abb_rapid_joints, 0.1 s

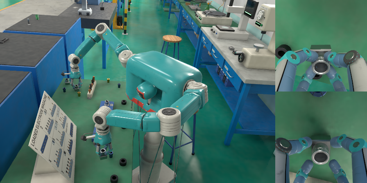R joints 57 117 -98 105 -72 48 -31, 238 -628 40, 0 1 -100, -92 -39 -1, 42, tips 0 -28 123, 28 0 123, 0 27 123, -28 0 123. L joints 89 37 -83 83 -85 80 -3, 506 110 103, 1 -1 -100, 41 -91 1, 18, tips 0 15 122, 15 0 122, 0 -17 122, -16 0 122. Torso joints 461. Base. Camera 970 796 936, -60 -62 -51, -74 67 7
T_ROB_R: MoveAbsJ [56.8,116.8,-97.7,105.3,-72.3,48.4,-30.7], vmax, fine, tool0;
T_ROB_R: g_MoveTo 41.8;
T_ROB_R: Set_thumb [0.0,-27.9,123.5];
T_ROB_R: Set_index [27.6,0.0,123.1];
T_ROB_R: Set_middle [0.0,27.2,122.8];
T_ROB_R: Set_ring [-27.8,0.0,122.8];
T_ROB_L: MoveAbsJ [89.1,36.9,-83.4,83.1,-85.2,79.8,-2.7], vmax, fine, tool0;
T_ROB_L: g_MoveTo 18.2;
T_ROB_L: Set_thumb [0.0,14.9,121.7];
T_ROB_L: Set_index [15.5,0.0,121.6];
T_ROB_L: Set_middle [0.0,-16.6,121.9];
T_ROB_L: Set_ring [-16.2,0.0,121.8];
Set_torso [460.8];
Set_base [0.0,0.0,0.0];

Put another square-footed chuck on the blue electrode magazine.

T_ROB_R: MoveAbsJ [56.8,116.8,-97.6,105.3,-72.3,48.7,-30.2], vmax, fine, tool0;
T_ROB_R: g_MoveTo 24.8;
T_ROB_R: Set_thumb [0.0,-14.9,122.5];
T_ROB_R: Set_index [15.6,0.0,123.1];
T_ROB_R: Set_middle [0.0,16.2,122.8];
T_ROB_R: Set_ring [-16.8,0.0,122.8];
T_ROB_L: MoveAbsJ [89.2,36.9,-83.4,83.2,-85.2,79.8,-2.7], vmax, fine, tool0;
T_ROB_L: g_MoveTo 3.7;
T_ROB_L: Set_thumb [0.0,-11.6,102.0];
T_ROB_L: Set_index [-20.5,0.0,90.7];
T_ROB_L: Set_middle [-1.0,21.3,88.1];
T_ROB_L: Set_ring [21.8,0.0,88.8];
